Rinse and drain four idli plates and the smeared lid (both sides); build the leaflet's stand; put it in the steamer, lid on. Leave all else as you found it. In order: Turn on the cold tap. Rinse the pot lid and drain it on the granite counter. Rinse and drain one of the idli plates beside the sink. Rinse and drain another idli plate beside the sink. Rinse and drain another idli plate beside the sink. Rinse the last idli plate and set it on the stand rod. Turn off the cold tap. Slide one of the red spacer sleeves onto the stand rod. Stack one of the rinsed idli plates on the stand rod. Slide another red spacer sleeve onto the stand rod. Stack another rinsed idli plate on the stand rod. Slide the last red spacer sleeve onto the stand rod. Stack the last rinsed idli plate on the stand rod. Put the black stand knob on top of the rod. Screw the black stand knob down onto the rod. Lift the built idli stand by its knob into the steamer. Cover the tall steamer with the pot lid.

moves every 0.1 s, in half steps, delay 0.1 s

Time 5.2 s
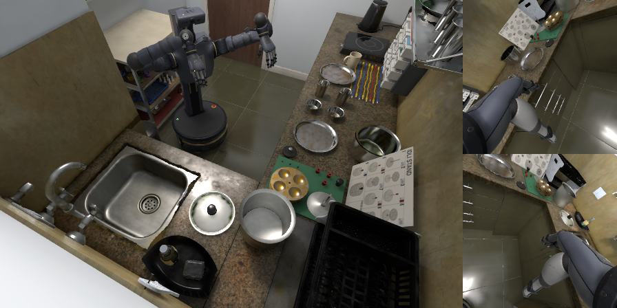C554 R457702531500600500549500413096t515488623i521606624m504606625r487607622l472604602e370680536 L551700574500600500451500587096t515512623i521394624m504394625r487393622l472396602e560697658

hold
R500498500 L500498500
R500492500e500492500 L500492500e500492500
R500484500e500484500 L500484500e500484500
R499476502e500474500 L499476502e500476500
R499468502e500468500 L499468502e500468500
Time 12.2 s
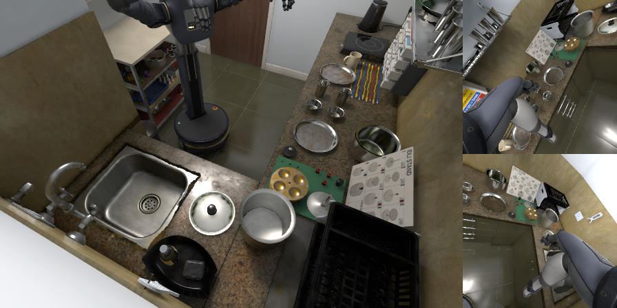C554 R471622520500600500553500415096t515488623i521606624m504606625r487607622l472604602e383601521 L562620568500600500447500585096t515512623i521394624m504394625r487393622l472396602e567617652

B552500501
B558500500
B562500500
B565500500
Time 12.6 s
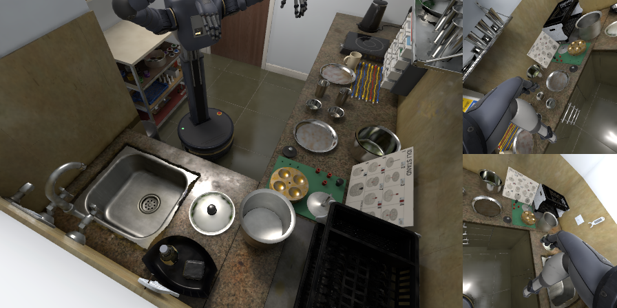C554 R483622500500600500553500415096t515488623i521606624m504606625r487607622l472604602e396601501 L574620548500600500447500585096t515512623i521394624m504394625r487393622l472396602e580617632

B569500501
B571500501
B572500500
B573500500
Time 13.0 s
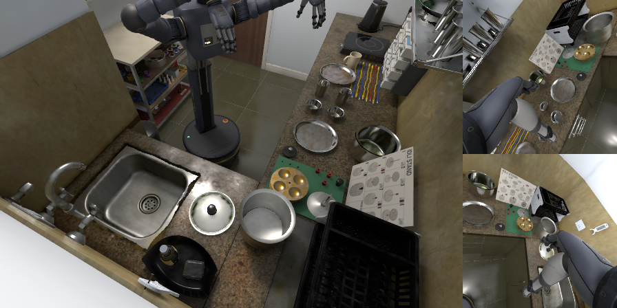C554 R500622474500600500553500415096t515488623i521606624m504606625r487607622l472604602e412601475 L591620522500600500447500585096t515512623i521394624m504394625r487393622l472396602e596617607

B573500500
B571500501
B568500501
B565500500
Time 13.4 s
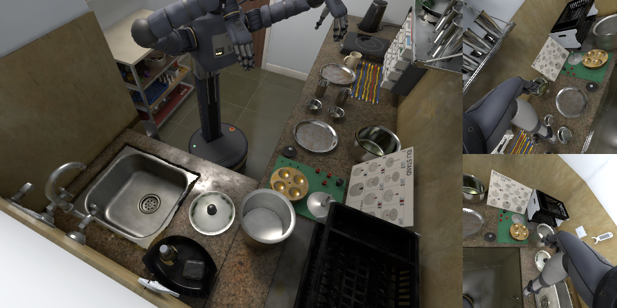C554 R516623448500600500553500415096t515488623i521606624m504606625r487607622l472604602e429601449 L607620496500600500447500585096t515512623i521394624m504394625r487393622l472396602e612617581

B561500500
B557500500
B552500500
B545500500
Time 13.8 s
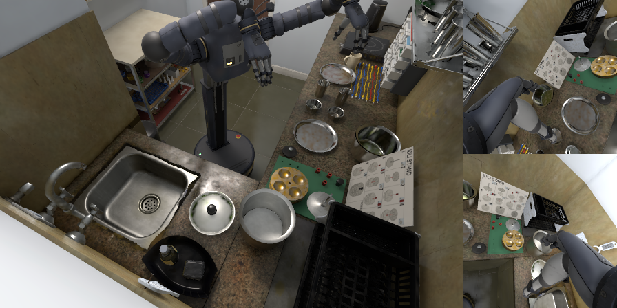C554 R529623427500600500553500415096t515488623i521606624m504606625r487607622l472604602e442601428 L621620475500600500447500585096t515512623i521394624m504394625r487393622l472396602e625617560

B538500500
B532500500
B524500500
B516500501
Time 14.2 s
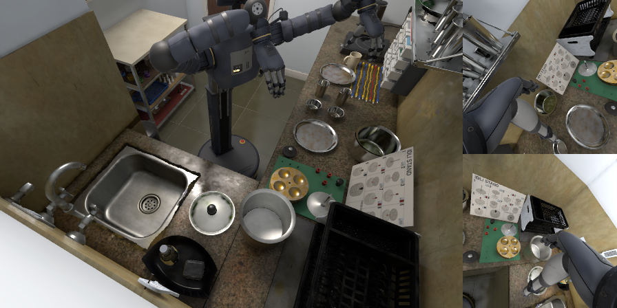C554 R537623415500600500553500415096t515488623i521606624m504606625r487607622l472604602e449601416 L628620463500600500447500585096t515512623i521394624m504394625r487393622l472396602e633617548

B508500500
B505500495
B507500480
B514500462
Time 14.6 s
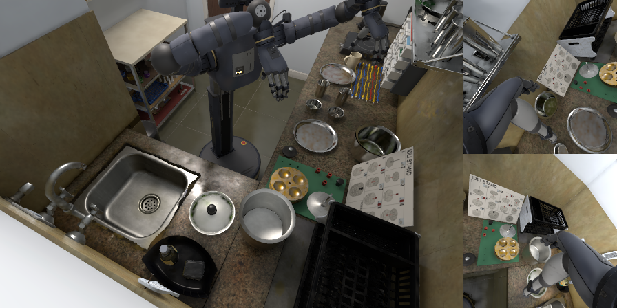C554 R536622413500600500552500414096t515488623i521606624m504606625r487607622l472604602e449601415 L628620459500600500448500586096t515512623i521394624m504394625r487393622l472396602e635617543

R498502491 L498502489 B520499446
B523499438
L498502486 B523499437
R496500500 B522499443
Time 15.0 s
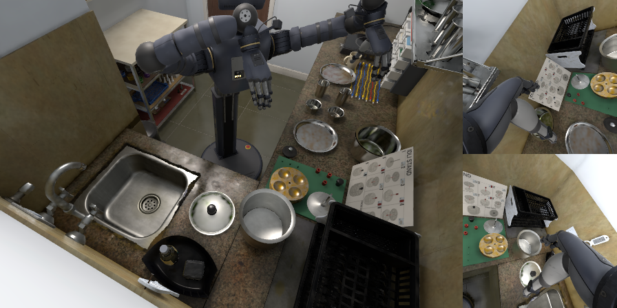C554 R520623398500600500536500407096t515488623i521606624m504606625r487607622l472604602e434601417 L619621428500600500464499593096t515512623i521394624m504394625r487393622l472396602e640617511

B517499453
L500496512 B511500471
R502498508 B504500489
R506498506 L507500508
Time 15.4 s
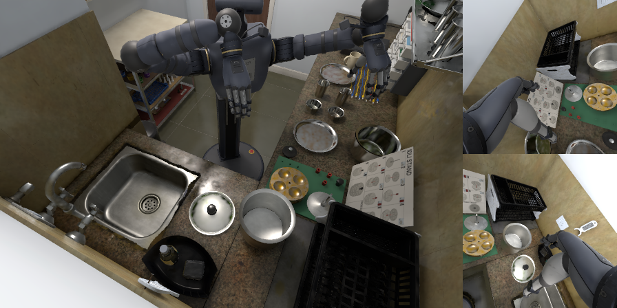C554 R509623393500600500527500404096t515488623i521606624m504606625r487607622l472604602e426601419 L611620413500600500473500596096t515512623i521394624m504394625r487393622l472396602e640617493

hold
hold
hold
hold
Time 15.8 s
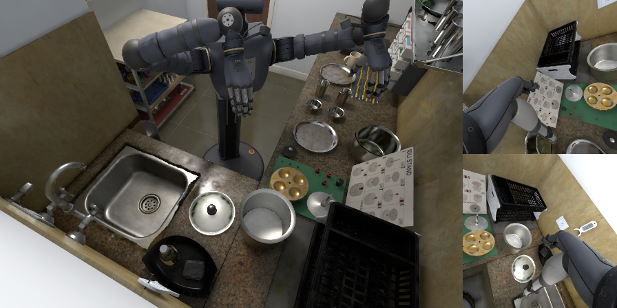C554 R511622394500600500527500404096t515488623i521606624m504606625r487607622l472604602e427601419 L612620414500600500473500596096t515512623i521394624m504394625r487393622l472396602e640617494

hold
hold
hold
hold
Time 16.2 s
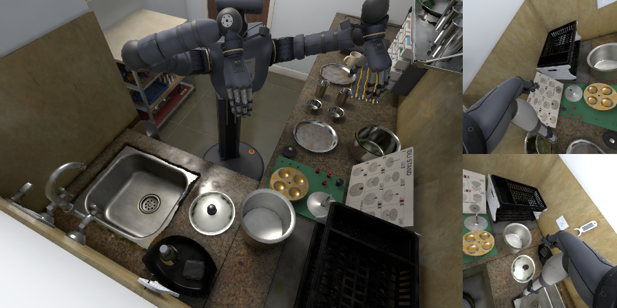C554 R510622394500600500527500404096t515488623i521606624m504606625r487607622l472604602e427601419 L612620414500600500473500596096t515512623i521394624m504394625r487393622l472396602e640617494

Rr500497501
Ri501500500m501500500r500476499l501488505
Ri502500500m502500500r501442481l504457504
Rr502440455l507437481
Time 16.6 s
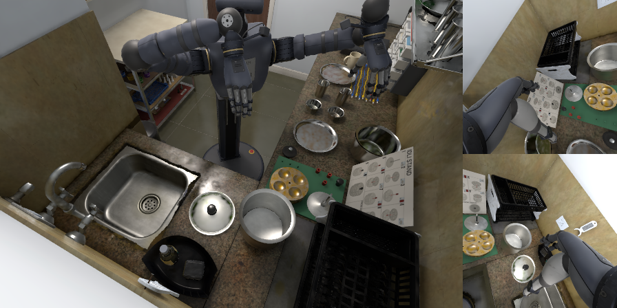C554 R510622393500600500527500404096t515488623i522605624m505606625r487578620l473588608e427601419 L612620414500600500473500596096t515512623i521394624m504394625r487393622l472396602e640617494

Ri502500500r503461449l506450456
Rr502489464l503477458
Rl500498475
Rl500500494
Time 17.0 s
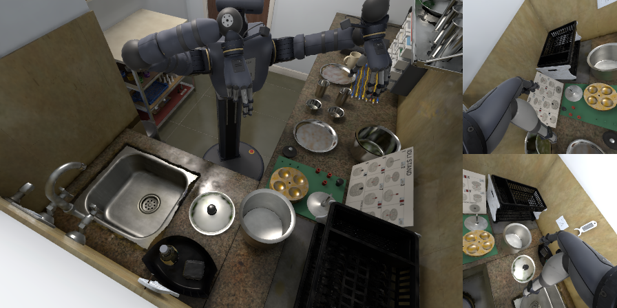C554 R510622394500600500527500404096t515488623i524605624m506606625r490540568l478538564e427601419 L612620414500600500473500596096t515512623i521394624m504394625r487393622l472396602e640617494

Rr500500498l501500498 Lt501499500i500499500
Rl501500498 Lt524485503i501491496m500495499r500499500
Rl500501497 Lt552455494i503480490m500483497r499490497l499497498
Rl500500498 Lt558427475i505465476m500470490r498479491l496495496
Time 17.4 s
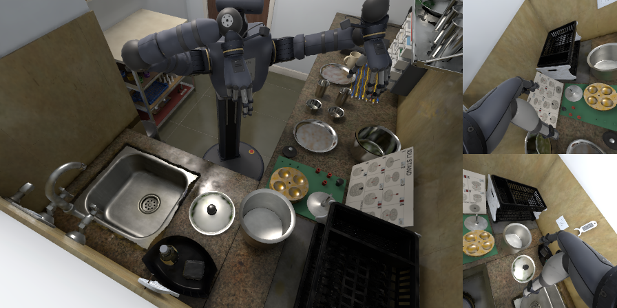C554 R510622394500600500527500404096t515488623i524605624m506606625r490540566l479539561e427601419 L612620414500600500473500596095t540497625i522387621m504387625r487390621l472395602e640617494

Rl500500499 Lt530411456i505468475m500463481r496475486l491488490
Lt495426457i503482483m500476486r496474481l489482483
Lt480455473m500487490
Lt484482490i500500499m501493494r499495495l496495495
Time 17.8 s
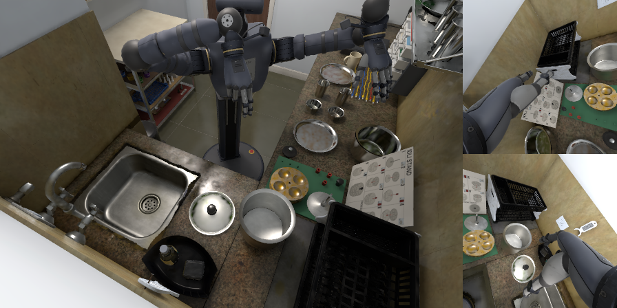C554 R510622394500600500527500404096t515488623i524605624m506606625r490540566l479539560e427601419 L612620414500600500473500596033t566404578i526359601m504352608r483359602l462381590e640617494

Lt495500502i495513512m500507506r500505504l499498498
Lt494515510i491544525m499549520r501533519l501513510
Lt486529512i491574524m500594501r504579508l507550515
Lt474540506i496574511m502592462r507592469l514577491
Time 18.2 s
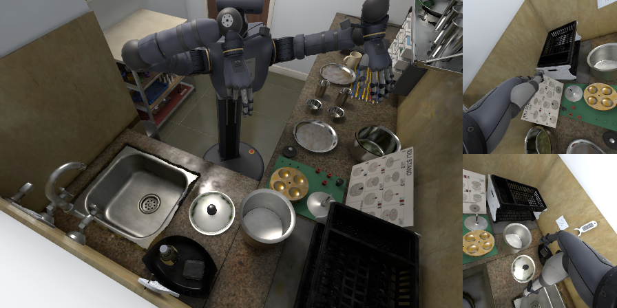C554 R510622394500600500527500404096t515488623i524605624m506606625r490540566l479539560e427601419 L612620414500600500473500596000t554413587i517401626m503402625r484396620l463396602e640617494

Lt469542497i499546500m503555453r506565451l514565461
Lt478529493i501520497r503522457l513529455
Lt488515494m501503491
Li500503499m500500494r500500493l501500493
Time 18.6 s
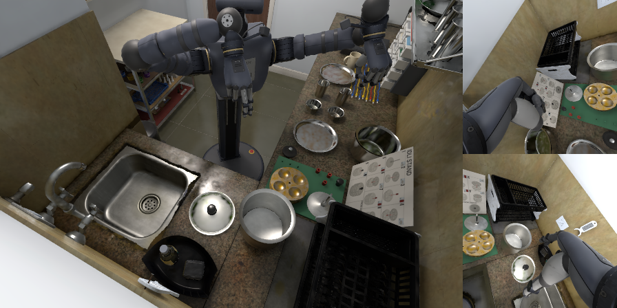C554 R510622394500600500527500404096t515488623i524605624m506606625r490540566l479539560e427601419 L612620414500600500473500596000t524453582i517447626m506457579r490460569l478461562e640617494

R488502497500500496500t500505501i500491501m500494500 L498512494t497503498m500500496l500500498
R455512489503502482500t500512501i500485501m500488500 L490548479i500504499
R424520479504504468500i500486500m500488500 L483580465i501504499
R406524475503504462500t500513500i500489500m500488500 L477594460502500500500
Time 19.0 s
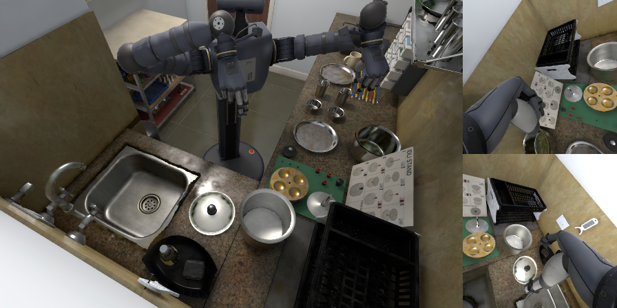C554 R503624392512599501526498403081t515498624i524591625m506596625r490540566l479539560e415608421 L611630410500600500473500596000t522456580i517451625m506456575r490460566l478461560e641621493

R406524475503506460500t500513500i500488500m500488500 L475594460i500501500
R414524478505506462500t500514500i500487500m500488500 L479596461e503524486
R422522479505508464500t500513500i500488500m500488500 L485598465
R428520479505510464500t500511500i500495500m500488500 L487598465
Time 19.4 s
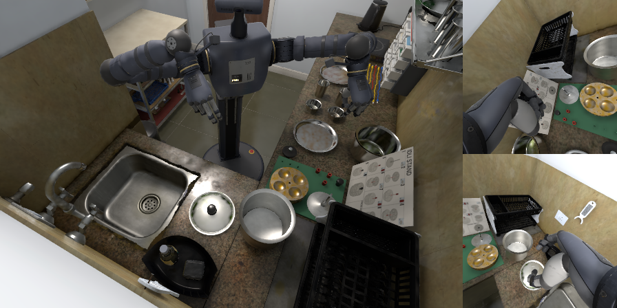C554 R485629386540592503520494402051t515513624i524577625m506582625r490540566l479539560e394626432 L606650401500600501473499596000t521456580i517453624m506456575r490460566l478461560e642627489

R430522477505512464500t500509500i500495500m500495500 L483598465
R430522475505512464500t500502500m501495500 L479596463498498500500
R430522475506512466500t500502500m501497500 L476596466498496500500e494524470
R432522475506514466500t500504499i500497499m500496499r500500499 L476596468498494500500
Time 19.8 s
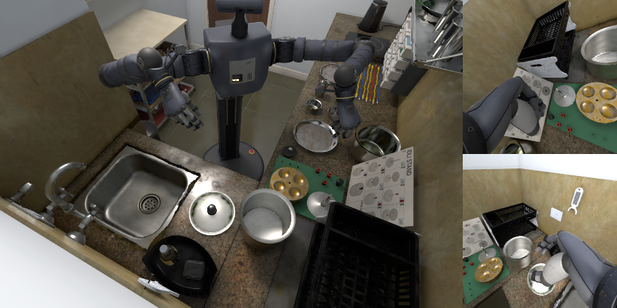C554 R471633381563578502510494401038t515520624i524572625m507574625r490540566l479539560e382639447 L602671394500600501471499596000t521456580i517453624m506456575r490460566l478461560e641633483

R436522476504516466500t500499500i500499500m500499500r500501500 L478596470498492500500
R438522478502518466500t500504500i500498500m500497500 L478598471498490500500
R440524478502518466500t500499500i500501500m500500501 L478586475498490500500
R440526476502518466500i500501500e488532563 L485550485
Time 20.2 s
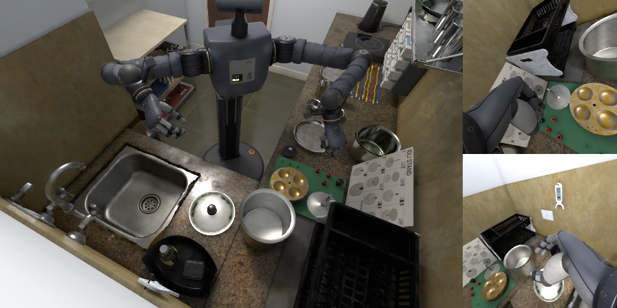C554 R458638376581559494496495400033t515523624i524570625m506571625r490541566l479539560e376646462 L597691388499600500465500594000t521456580i517453624m506456575r490460566l478461560e639640475

R436528478500520466500t500499500m500501500 Le495498492
R435528483496522468500
R435532487494524472500
R433536487494526474500
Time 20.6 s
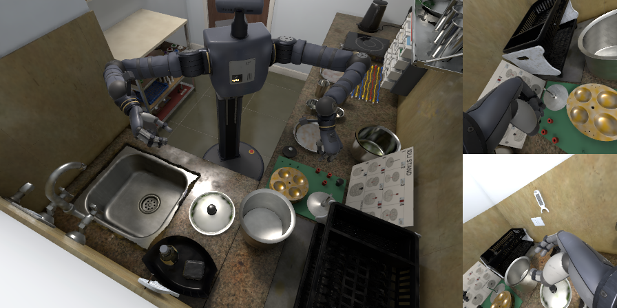C554 R445643371590538479479496402035t515522624i524572625m506572625r490541566l479539560e374652474 L596693387500600499465500594000t521456580i517453624m506456575r490460566l478461560e638640474

R431540487492526474500
R427544489490528477500
R423546493493532480500
R420548500493534484500
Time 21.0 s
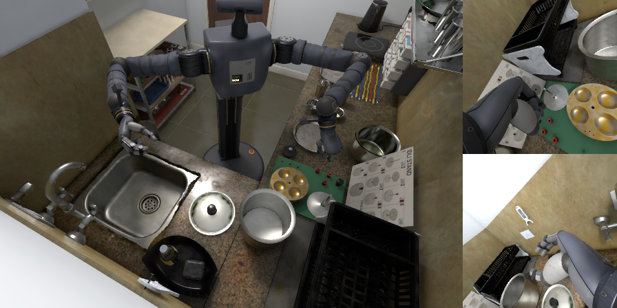C554 R429652368589521458458496409035t515522624i524572625m506572625r490541566l479539560e375656486 L596693387500600499465500594000t521456580i517453624m506456575r490460566l478461560e638640474

R420550502491534487500
R420550504491536489500
R420552506493538492500
R420552508496538494500
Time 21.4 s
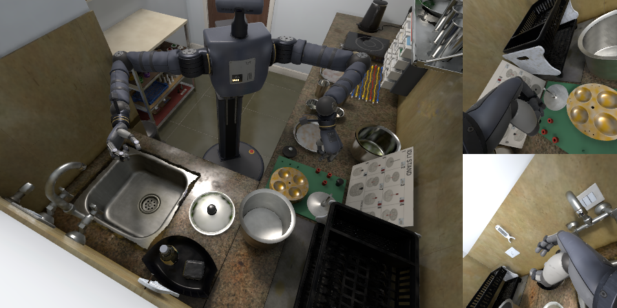C554 R411662368576511436436495423035t515522624i524572625m506572625r490541566l479539560e375648494 L596693387500600499465500594000t521456580i517453624m506456575r490460566l478461560e638640474

R420550508498538494500
R420550508498538496500e500478498
R424548507500540498500e499490492
R428546509500540498500e499494484
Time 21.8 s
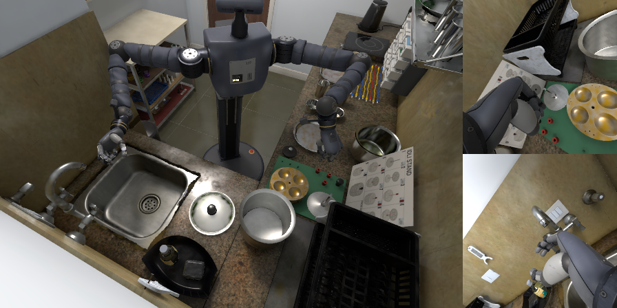C554 R394672369555508417417496445035t515522624i524572625m506572625r490541566l479539560e375641494 L596693387500600499465500594000t521456580i517453624m506456575r490460566l478461560e638640474

R434544509502538496500
R440540506502538496500
R446536506502540498500
R450534506502540498500
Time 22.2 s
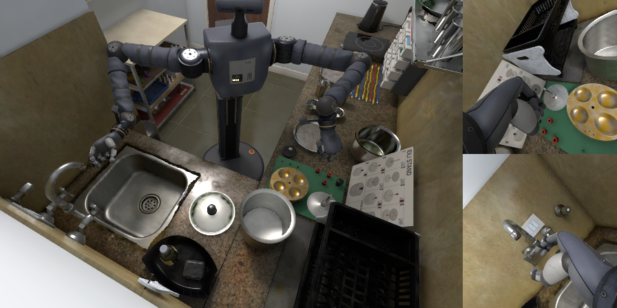C554 R379681370529508405404499471035t515522624i524572625m506572625r490541566l479539560e374640489 L596693387500600499465500594000t521456580i517453624m506456575r490460566l478461560e638640474

R456530505500538498500
R460526503500538498500
R462524501498540498500
R468522498496540498500
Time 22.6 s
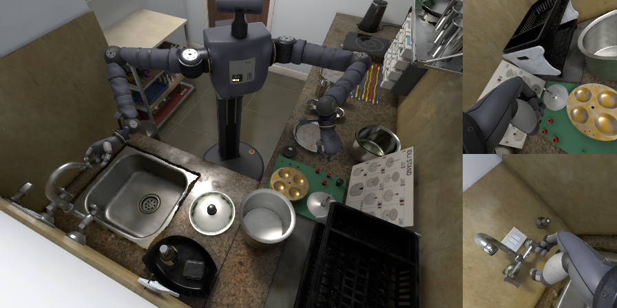C554 R369687371501507400400500499035t515522624i524572625m506572625r490541566l479539560e374642480 L596693387500600499465500594000t521456580i517453624m506456575r490460566l478461560e638640474

R474520498496538500500
R476516496494538500500
R477514494492538501500
R477512488492536503500
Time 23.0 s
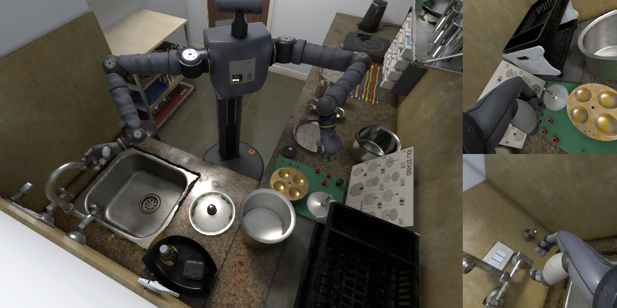C554 R362691371474503404404500527035t515522624i524572625m506572625r490541566l479539560e375646467 L596693387500600499465500594000t521456580i517453624m506456575r490460566l478461560e638640474

R474510472494530502500
R468506442496518500500
R467502430498508500500
R479500455500504500500
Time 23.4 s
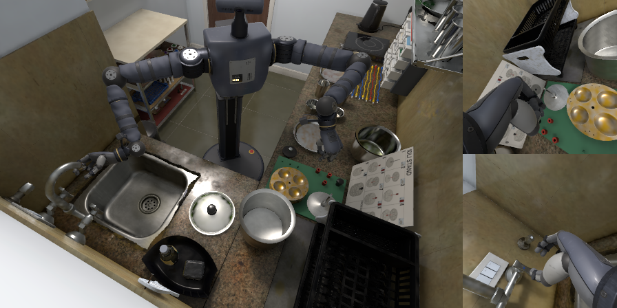C554 R355692360459499409409500541035t515522624i524572625m506572625r490541566l479539560e379650453 L596693387500600499465500594000t521456580i517453624m506456575r490460566l478461560e638640474

hold
hold
hold
hold
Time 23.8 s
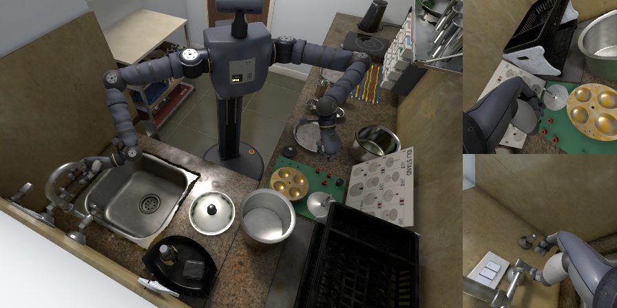C554 R354692359459500409409500541035t515522624i524572625m506572625r490541566l479539560e379650452 L596693387500600499465500594000t521456580i517453624m506456575r490460566l478461560e638640474

R492500478
R485500459500498500500
R482500451 L500500500
R483500453
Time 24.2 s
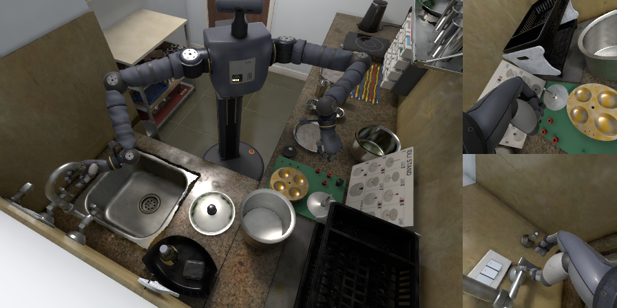C554 R352692352459500409409500541035t515522624i524572625m506572625r490541566l479539560e381651448 L596693387500600499465500594000t521456580i517453624m506456575r490460566l478461560e638640474

R485498453e517502463
R485498457
R490496473
hold
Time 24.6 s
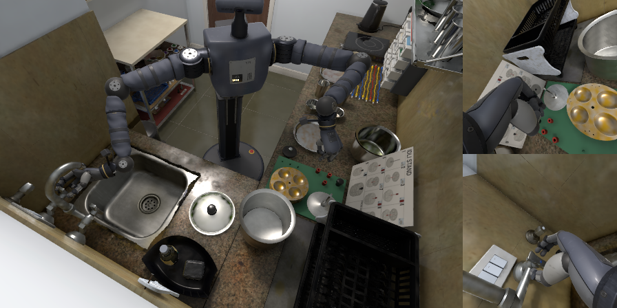C554 R349692343460499409409500540035t515522624i524572625m506572625r490541566l479539560e385652441 L596693387500600499465500594000t521456580i517453624m506456575r490460566l478461560e638640474

hold
R500500502
Rt500504500i500496500m500496500
Rm500495500
